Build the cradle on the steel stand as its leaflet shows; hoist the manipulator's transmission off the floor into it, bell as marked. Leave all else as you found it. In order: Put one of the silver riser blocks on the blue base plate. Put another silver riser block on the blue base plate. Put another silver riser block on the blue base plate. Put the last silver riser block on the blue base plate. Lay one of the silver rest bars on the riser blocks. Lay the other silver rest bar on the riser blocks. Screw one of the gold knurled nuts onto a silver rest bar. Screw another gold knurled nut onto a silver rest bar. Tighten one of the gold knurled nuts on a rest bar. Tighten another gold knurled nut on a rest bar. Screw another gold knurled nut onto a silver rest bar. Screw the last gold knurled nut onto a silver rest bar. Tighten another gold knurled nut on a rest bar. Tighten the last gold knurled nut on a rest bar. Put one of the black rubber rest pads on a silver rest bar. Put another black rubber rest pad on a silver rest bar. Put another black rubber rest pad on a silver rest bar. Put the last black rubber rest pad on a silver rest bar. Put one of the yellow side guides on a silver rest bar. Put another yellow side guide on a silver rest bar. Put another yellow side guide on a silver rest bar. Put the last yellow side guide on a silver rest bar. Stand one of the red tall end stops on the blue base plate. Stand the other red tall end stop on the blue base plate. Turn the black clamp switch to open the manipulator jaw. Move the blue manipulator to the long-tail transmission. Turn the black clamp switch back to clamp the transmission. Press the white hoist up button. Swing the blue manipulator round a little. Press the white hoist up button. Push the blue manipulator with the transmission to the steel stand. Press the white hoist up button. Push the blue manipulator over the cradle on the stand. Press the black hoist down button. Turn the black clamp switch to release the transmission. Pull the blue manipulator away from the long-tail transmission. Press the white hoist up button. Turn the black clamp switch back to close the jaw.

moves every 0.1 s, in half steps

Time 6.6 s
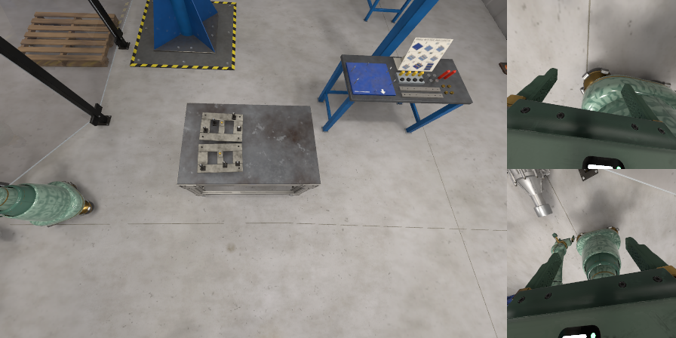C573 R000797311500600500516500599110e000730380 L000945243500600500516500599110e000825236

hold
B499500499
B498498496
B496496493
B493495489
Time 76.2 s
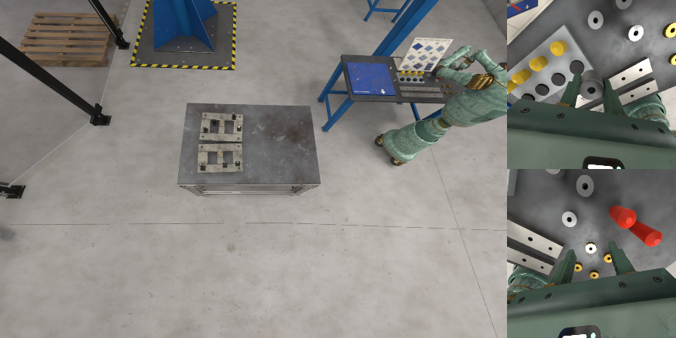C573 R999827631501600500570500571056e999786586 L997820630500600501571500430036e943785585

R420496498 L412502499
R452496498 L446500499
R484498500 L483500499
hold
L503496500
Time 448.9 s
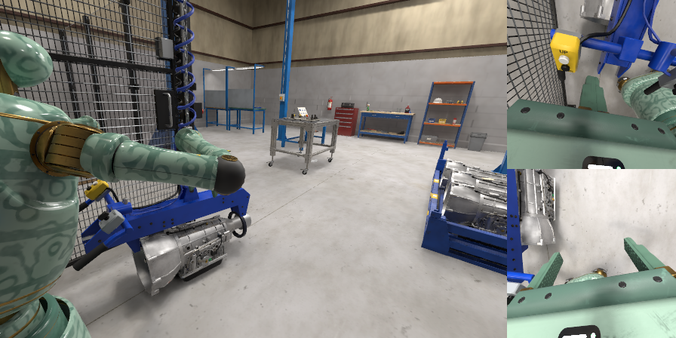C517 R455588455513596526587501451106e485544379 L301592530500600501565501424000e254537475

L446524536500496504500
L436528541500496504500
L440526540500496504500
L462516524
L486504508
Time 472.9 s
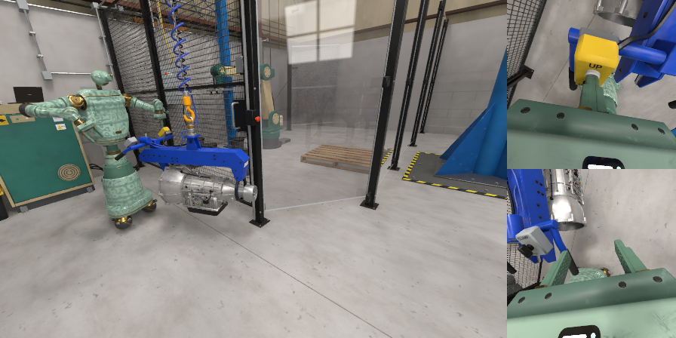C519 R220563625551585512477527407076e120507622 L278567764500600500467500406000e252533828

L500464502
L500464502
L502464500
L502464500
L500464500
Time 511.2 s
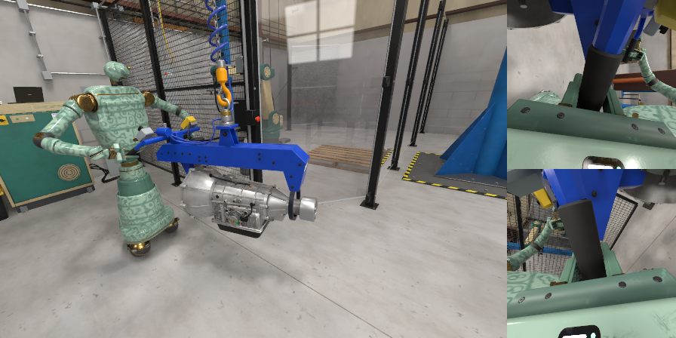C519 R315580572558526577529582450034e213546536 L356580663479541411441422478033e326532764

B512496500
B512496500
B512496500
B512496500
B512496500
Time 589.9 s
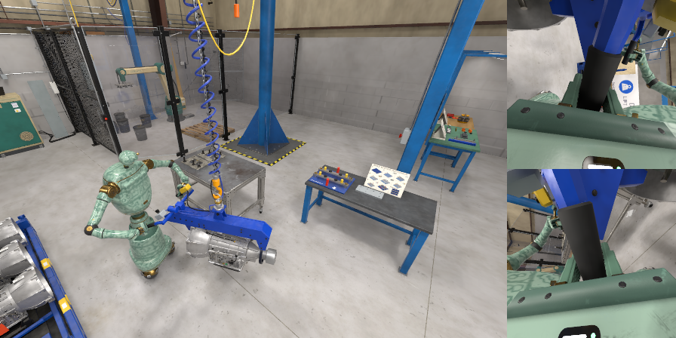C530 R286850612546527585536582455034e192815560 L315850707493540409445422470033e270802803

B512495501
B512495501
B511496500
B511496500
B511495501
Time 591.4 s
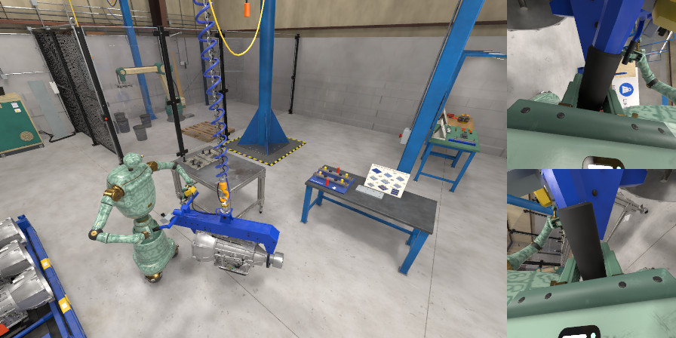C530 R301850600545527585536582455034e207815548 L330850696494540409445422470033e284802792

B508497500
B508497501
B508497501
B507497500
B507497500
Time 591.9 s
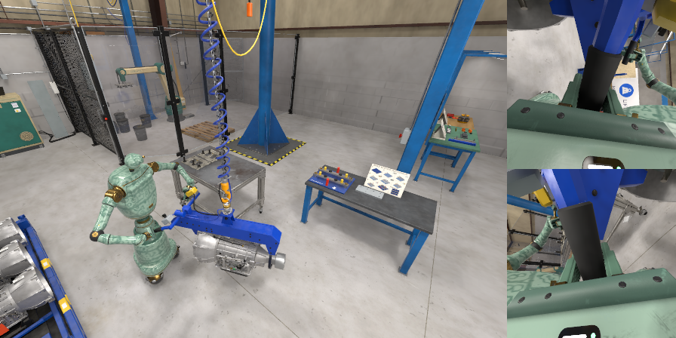C530 R305850598545527585536582455034e211815545 L334850693494540409445422470033e288802789

B507497500
B507497500
B506497500
B506498501
B506498501
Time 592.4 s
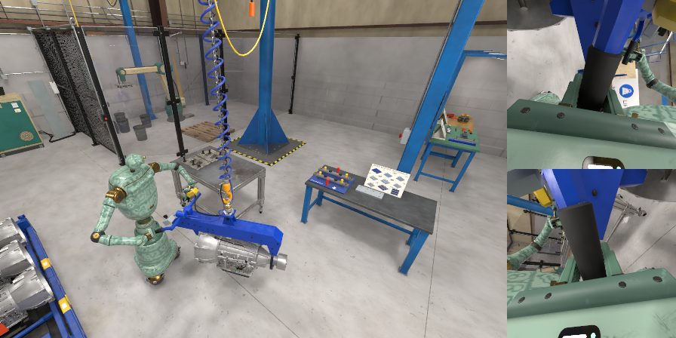C530 R308850595545527585536582455034e215815543 L337850691494540409445422470033e291802787

B505498500
B505498500
B505498500
B505498500
B505498500
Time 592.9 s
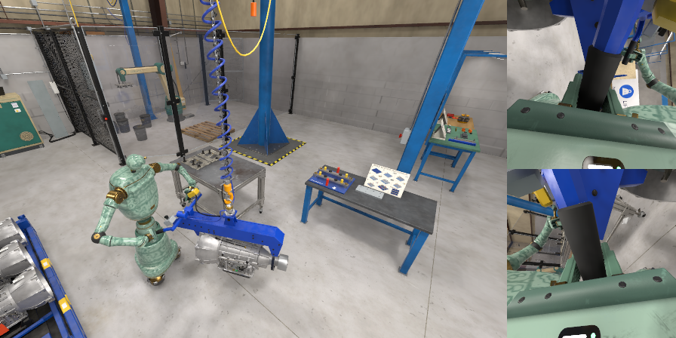C530 R311850594545527585536582455034e217815541 L339850689494540409445422470033e293802785

B504498501
B504498501
B504499500
B503499500
B503499500
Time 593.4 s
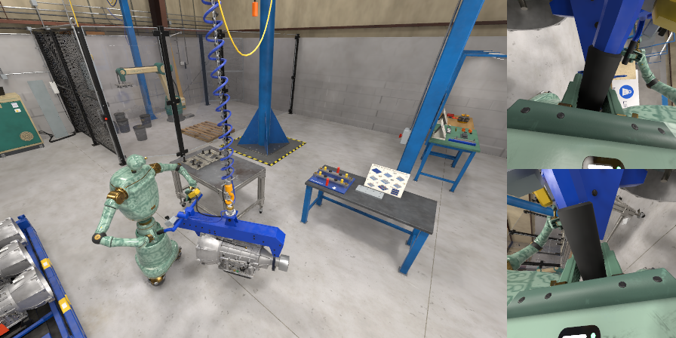C530 R313850592545527585536582455034e219815540 L341850687494540409445422469033e295802783

B502499500
B502499500
B502499500
B502499500
hold
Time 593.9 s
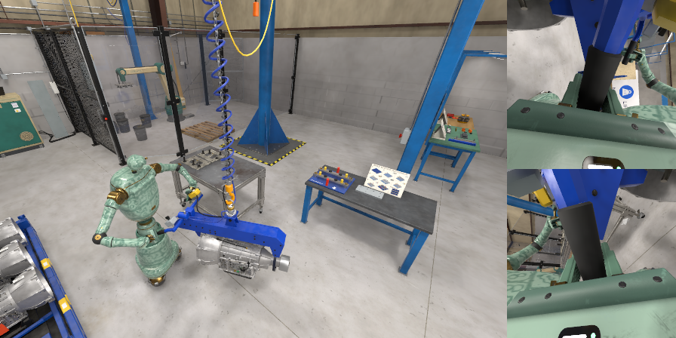C530 R314850591545527585536582455034e220815539 L342850687494540409445422469033e296802783

hold
B501500500
hold
hold
B501499501
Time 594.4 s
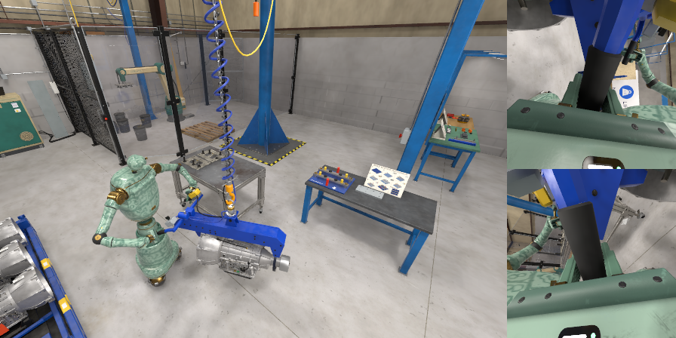C530 R314850591545527585536582455034e220815539 L342850687494540409445422469033e296802782

B502499501
B503498502
B505497502
B506496503
B506496503
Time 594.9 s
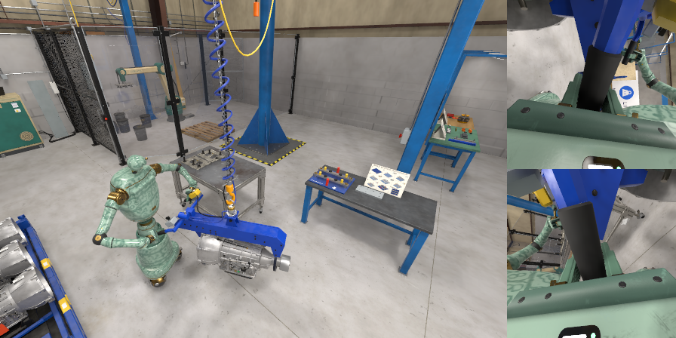C530 R315850590544527586537582455034e222814537 L343850686495540408445422469033e297802781

B507495504
B508495504
B509495504
B509494504
B508494504
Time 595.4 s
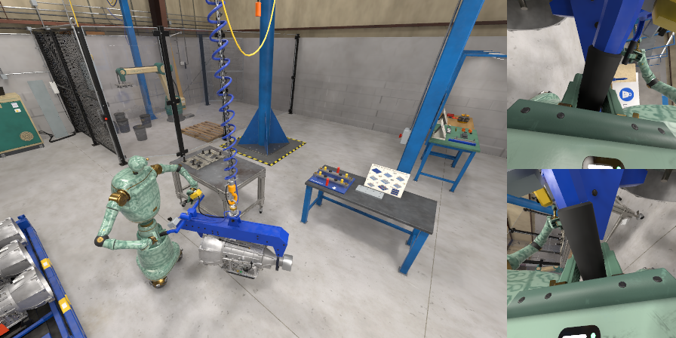C530 R320850588543527586537582456034e228815533 L347850683496540408445422469033e298803778

B508495504
B508495504
B507496503
B506496502
B505496502
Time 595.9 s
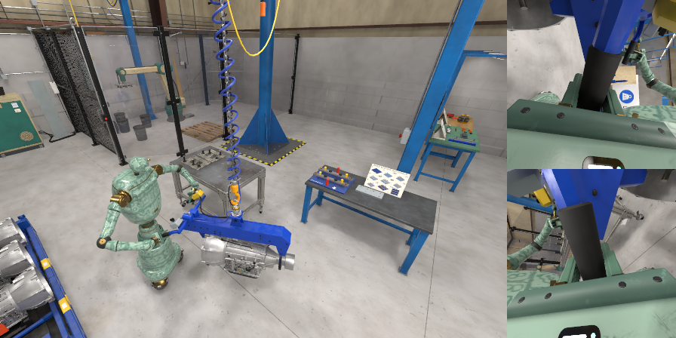C530 R326850585541527587538582457034e234815529 L350850682498540408446422467033e300802775

B503497502
B502499501
hold
B501499500
hold
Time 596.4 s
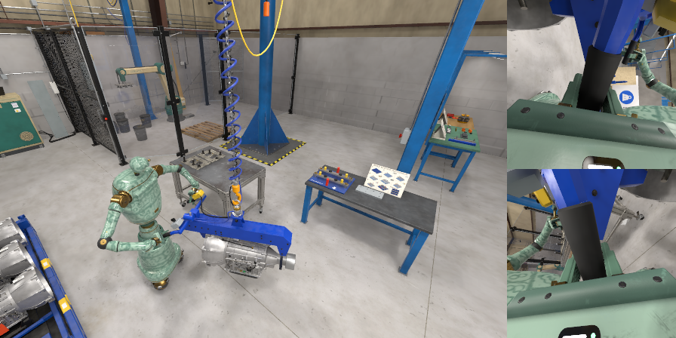C530 R327849584541527587538582457034e236815528 L351849681498540409447422467033e301802775

B502498501
B504497502
B505497503
B506496504
B507496504
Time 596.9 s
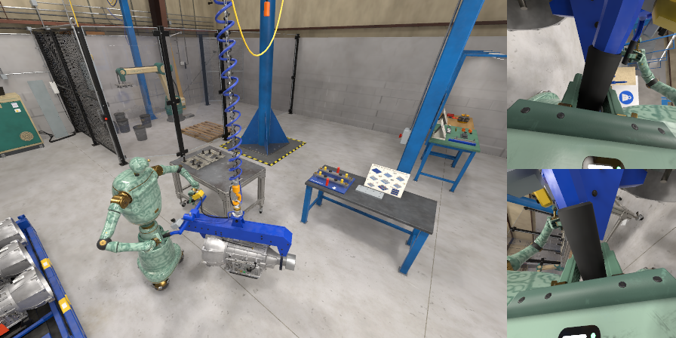C530 R328849583541527587538582457034e237814525 L352849679498540408447422467033e302802773

B508495504
B509495504
B509495505
B508495505
B508495504
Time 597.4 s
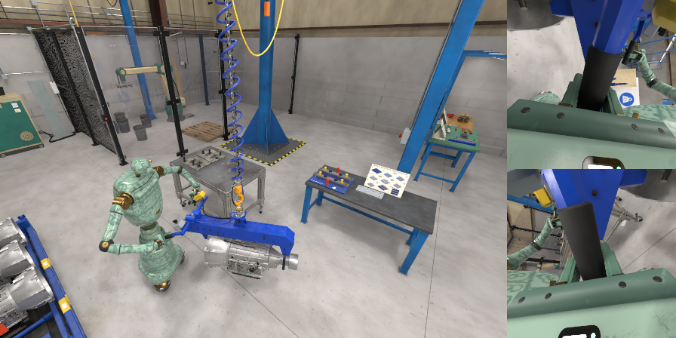C530 R333850580540527588539582457034e243815522 L356850677499540408447422467033e304803770

B508495504
B507495504
B506495503
B506496502
B505497501
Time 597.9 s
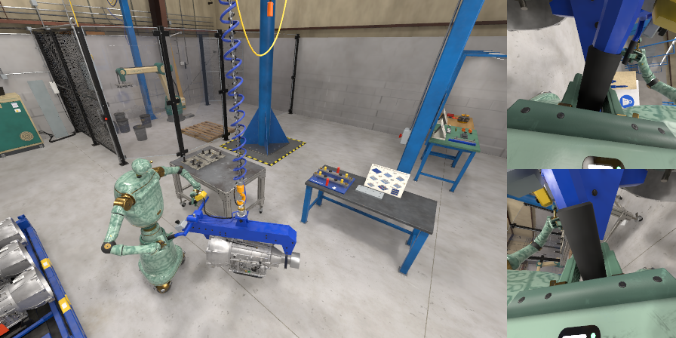C530 R338850578538527589540582458034e249815519 L358850676501540408448422465033e305802768

B503498501
B502499501
hold
B501499500
B501498500
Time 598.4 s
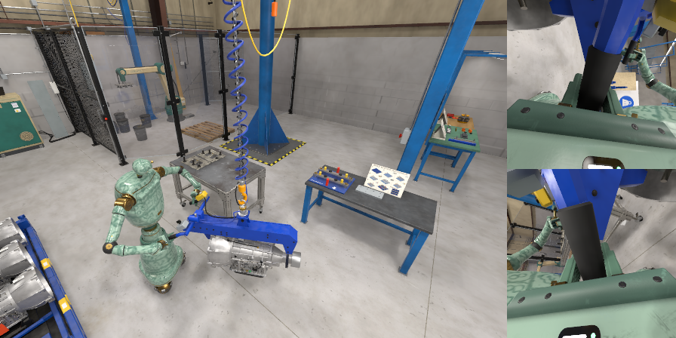C530 R340849578537527589540582459034e251815518 L360850676502540408448422465033e306802767

B502498501
B504497502
B506496502
B507496503
B507496504
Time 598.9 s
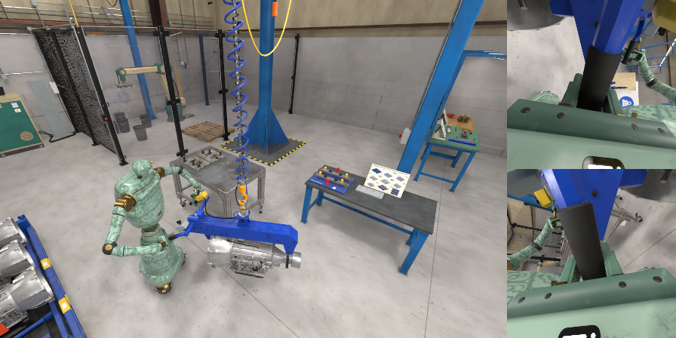C530 R341849576537527589540582458034e253814515 L360850674502540408448422465033e307802765

B508495504
B509495504
B509495505
B508494505
B508495504
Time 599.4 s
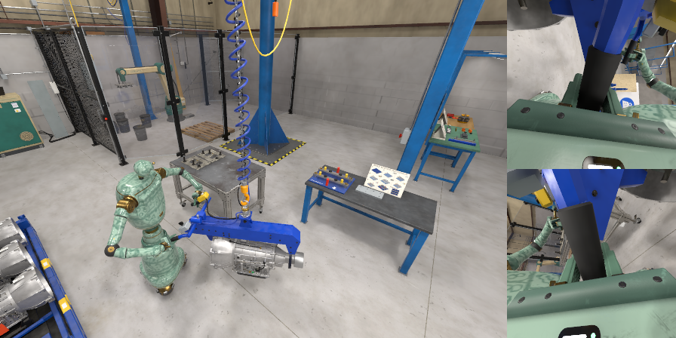C530 R347850574536527589541581459034e258815512 L365851671503540408448422464033e309803762

B508495504
B507495504
B506496503
B505497502
B504498502
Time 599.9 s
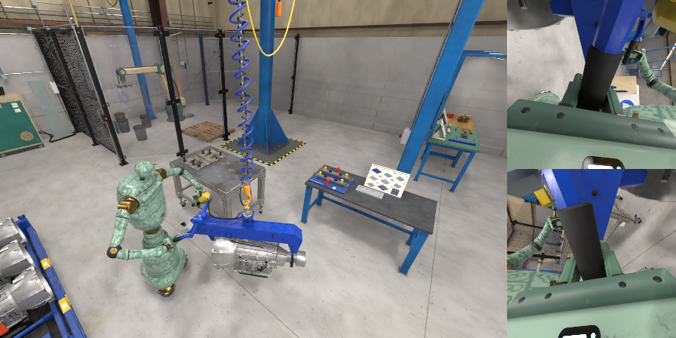C530 R351850572534527590541582460034e264815509 L368850670505540409449422463033e311802760

B502498501
hold
B501500500
B502499500
B502498501
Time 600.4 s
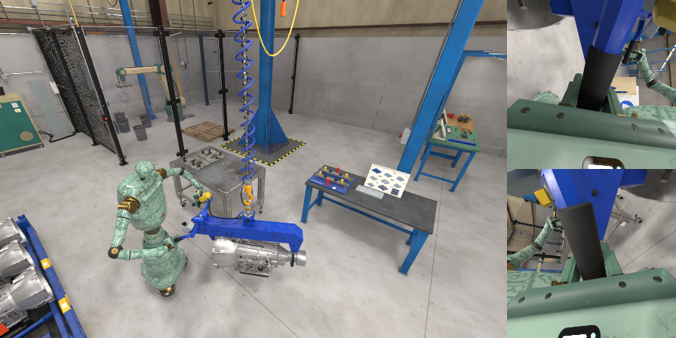C530 R353849572534527590541582460034e266815508 L369849670505540409450422463033e311802759

B503498502
B505497502
B506496503
B507495504
B508495504
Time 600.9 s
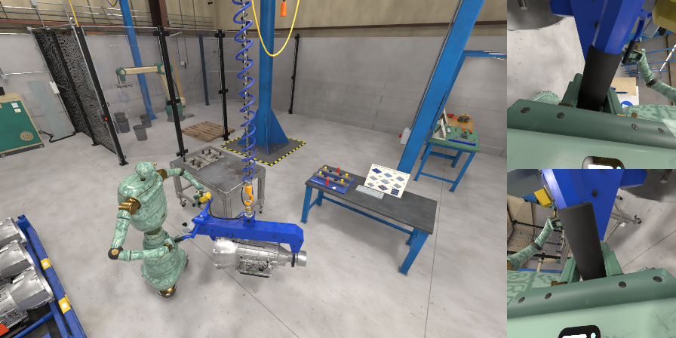C530 R354849570534527590541582460034e269814506 L370850668505540409450422463033e312802757

B508495504
B509495504
B509495505
B508494505
B508495504
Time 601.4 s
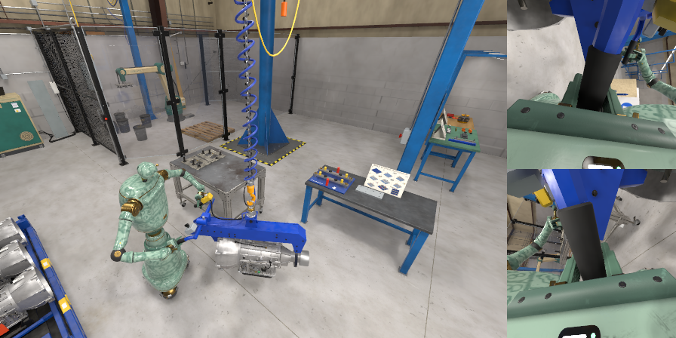C530 R360850568533527591543581461034e274815502 L374851666507540409450422462033e315803754

B507496504
B506496503
B506496502
B505497502
B503498501
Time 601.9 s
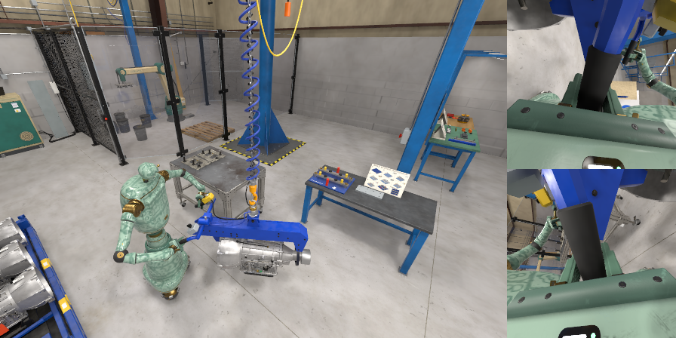C530 R364850567531527591543582462034e280815500 L377850665509540409451422461033e316802753

hold
B501499500
hold
B502498501
B503497501
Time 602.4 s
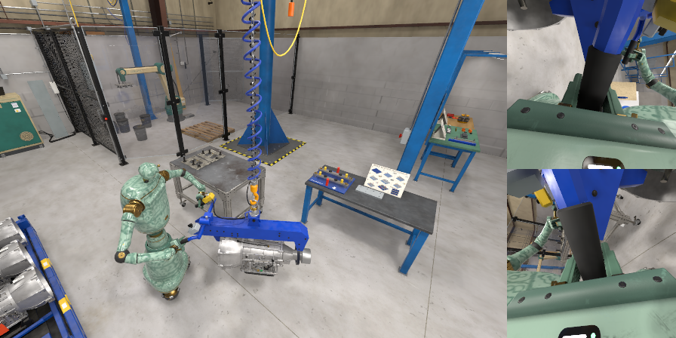C530 R366849567530527592543582462034e282815499 L378849665509540409451422461033e317802752

B504497502
B506497503
B507496503
B507495503
B508495504
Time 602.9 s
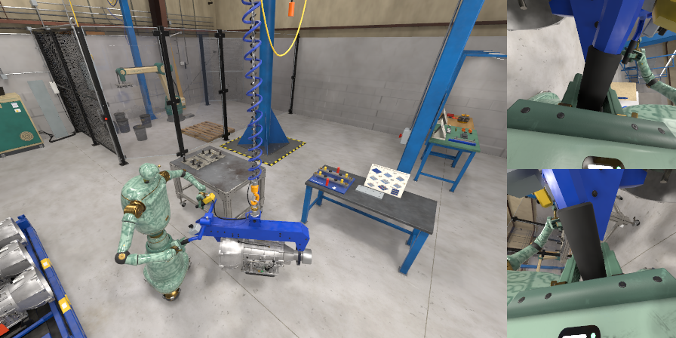C530 R368849565530527591543582462034e285815497 L379850663509540409451422461033e318802750

B509495505
B509494505
B508494505
B508495504
B507496504
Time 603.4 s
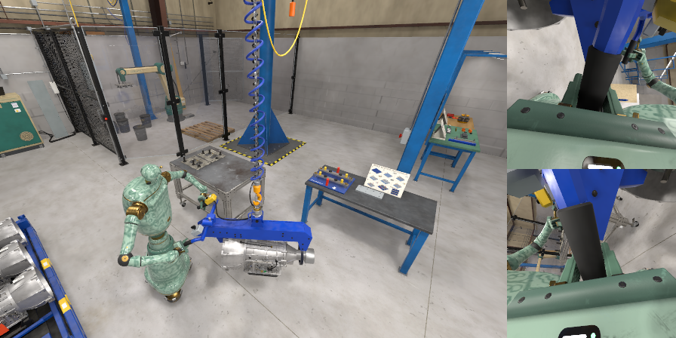C530 R374850562529527592544581462034e291815493 L384851661511540409451422460033e321803747

B507496504
B506496503
B505497502
B504497501
hold
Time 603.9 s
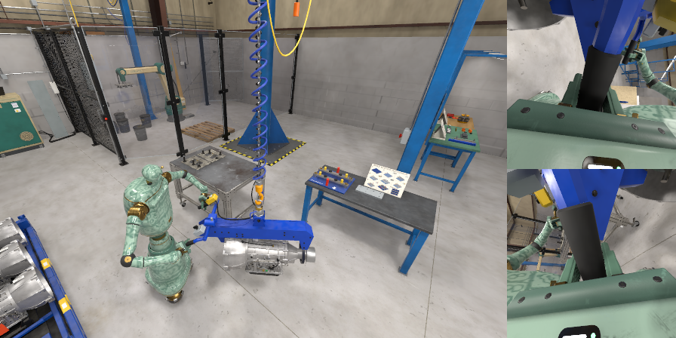C530 R378849562527527593544582463034e296815492 L386850661512540409452422459033e322802746

B501499500
hold
B501499500
B503498501
B504497502
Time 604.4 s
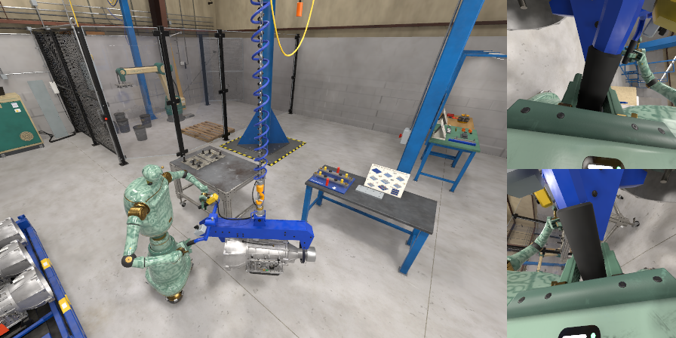C530 R379849561527527593544582464034e298815491 L387849661512540409453422459033e323802745

B505497502
B506496503
B507495504
B508495504
B509495505
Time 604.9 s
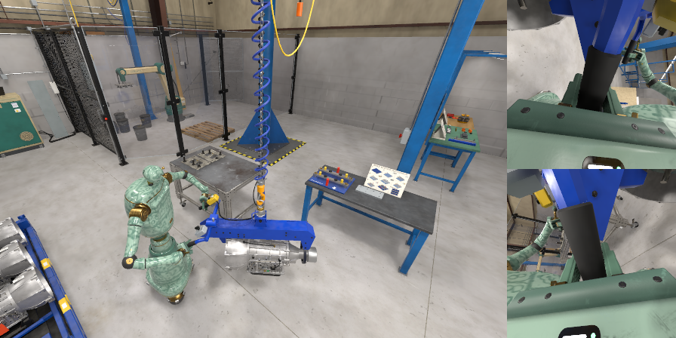C530 R382849559527527593545582463034e301814488 L389850658513540409453422459033e325802743

B509495505
B508495505
B508495504
B508495504
B507495504
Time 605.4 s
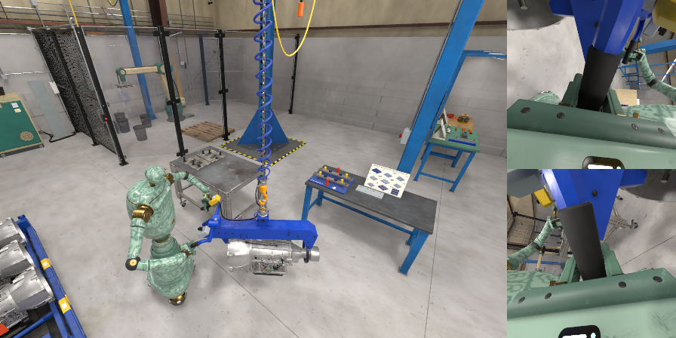C530 R388850558525527593546581464034e308815485 L394851657514540409453422458033e327803740

B506496503
B505497502
B504497502
B503498501
B502499500
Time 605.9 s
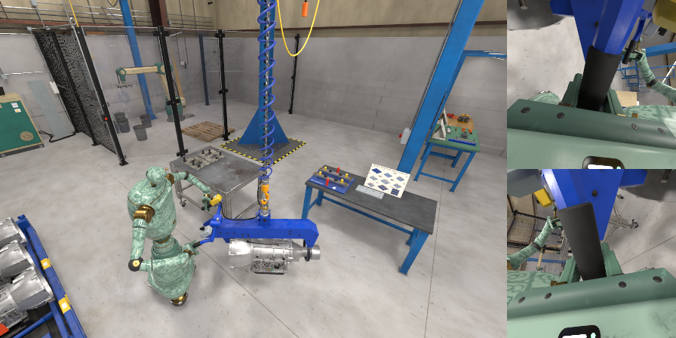C530 R391849557523527594546582465034e313815484 L396850657516540410454422457033e328802739

hold
B501499500
B502498501
B503497501
B505497502
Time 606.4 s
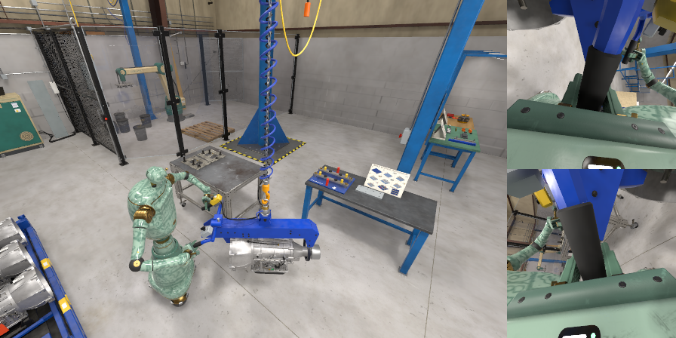C530 R393849557523527594546582465034e314815483 L396850656516540410455422457033e329802738

B506496503
B507496503
B508496504
B508495504
B508494504
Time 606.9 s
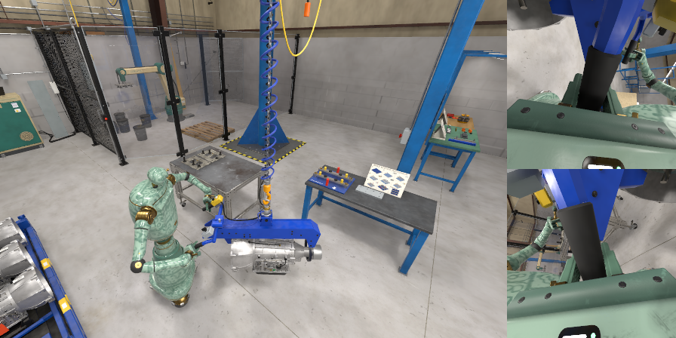C530 R396850555523527594546582465034e318815480 L399850655517540410454422457033e331802736

B509494505
B509495505
B508495504
B507495504
B506496504
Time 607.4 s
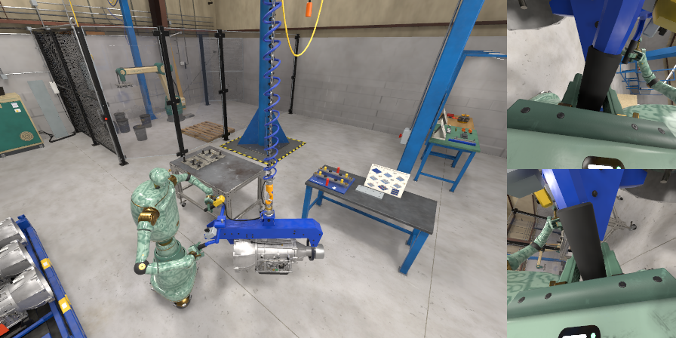C530 R402850554521527594547581466034e325815478 L404851653518540410455422456033e334803733

B506496503
B505497502
B503498501
B502498500
hold
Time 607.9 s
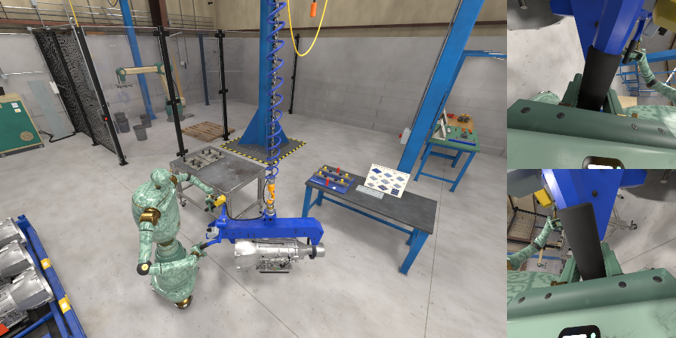C530 R405849553519527594547582467034e330815477 L405850653519540410456422455033e335802732

B501500500
B502499501
B502498501
B504497501
B505496502
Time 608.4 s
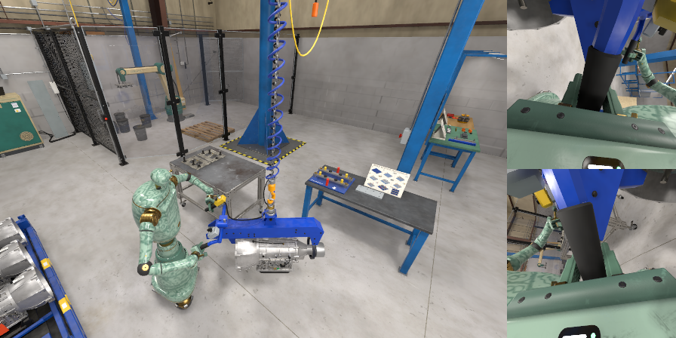C530 R406849553519527594547582467034e331815476 L406850652520540410456422455033e335802731

B506496503
B507496504
B508495504
B509495505
B509495505
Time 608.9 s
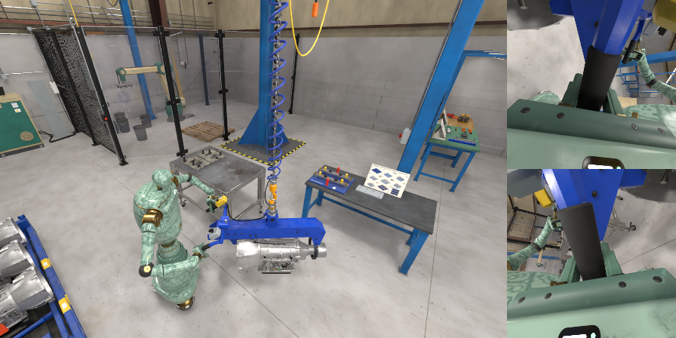C530 R410850551519527594548581467034e335814473 L409850650520540410456422455033e338803729

B509494505
B508495504
B507495504
B507495504
B507496503
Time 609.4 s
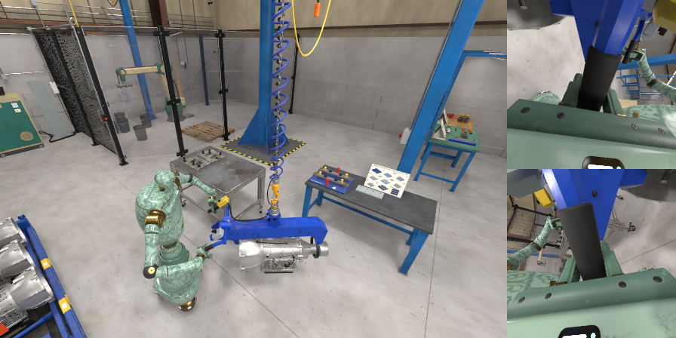C530 R416850550517527595548581468034e342815471 L414851649522540411457422455033e340803726

B506496503
B504497502
B503498501
hold
B501499500
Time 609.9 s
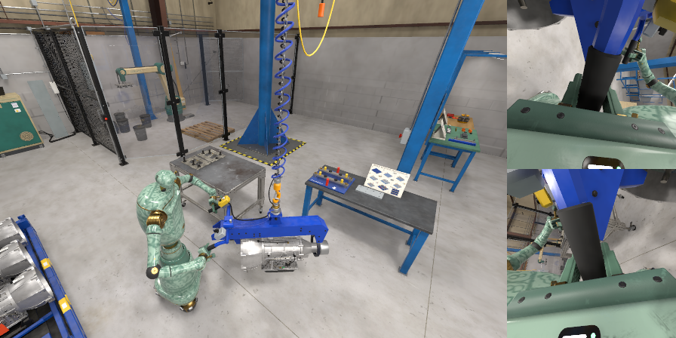C530 R420849550515527595548582469034e347815471 L415850649523540411458422454033e341802726

B501499500
B502498500
B504497501
B506496503
B508495504
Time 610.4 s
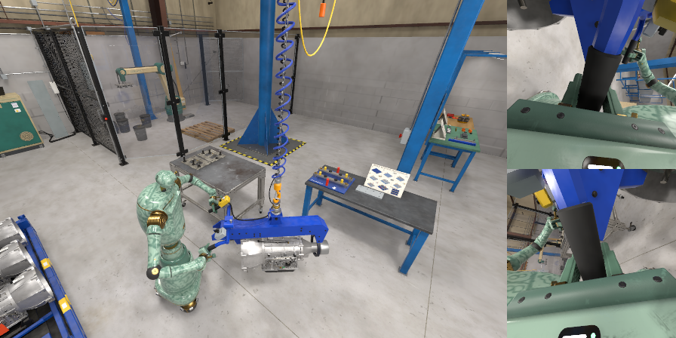C530 R420849549515527595548582469034e349815469 L416850649523540411458422454033e342802725

B510494505
B511493505
B512492506
B513492507
B514492507
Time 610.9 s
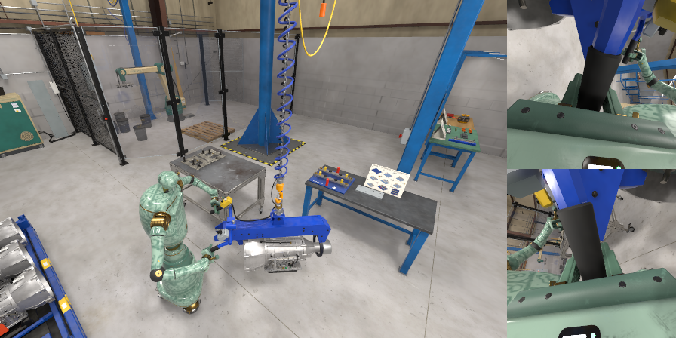C530 R427850547515527595550581469034e356815466 L421851646525540412458422453033e346803721

B514491507
B514491507
B513492507
B513492507
B512492506
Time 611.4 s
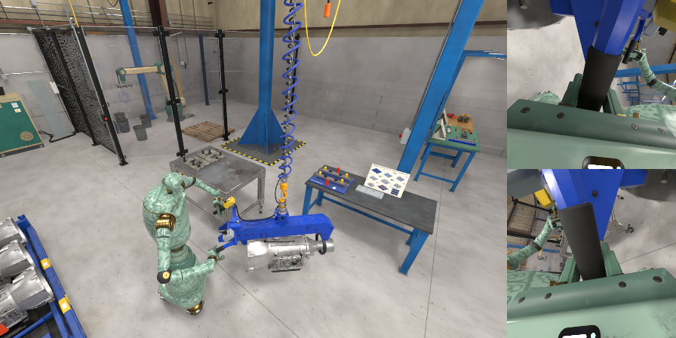C530 R437850546511527596550581471034e368815463 L428851645527540412460422452033e351803717

B511492505
B510493504
B508494503
B507495503
B505497502
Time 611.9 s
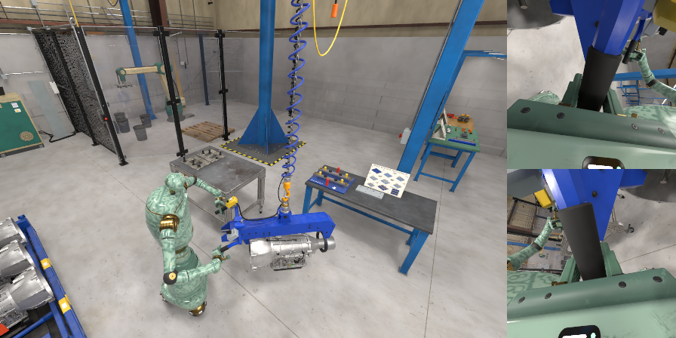C530 R445849546509527596550582473034e378815461 L433850644529540413462422451033e354801715

B503498501
hold
hold
B501498501
B502497502
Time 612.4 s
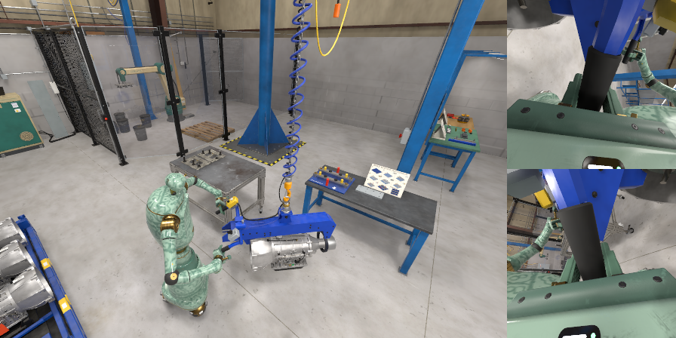C530 R446849545509527596550582472034e379815460 L434849644529540413462422451033e355802714

B502496503
B503495505
B504494506
B505493506
B506493507
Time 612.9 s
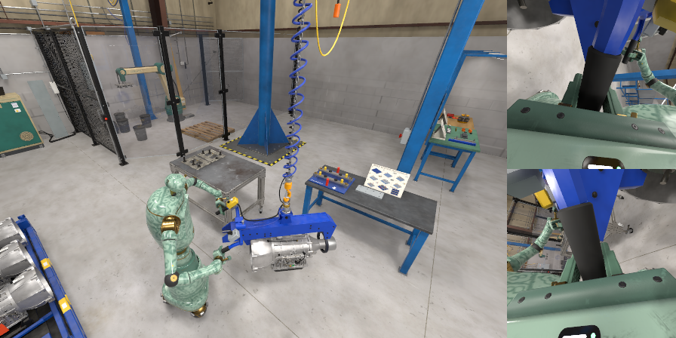C530 R447848543509527596551582472034e382814457 L435850642530540413462422451033e355802711

B506492508
B505491508
B505492507
B505492507
B505492507
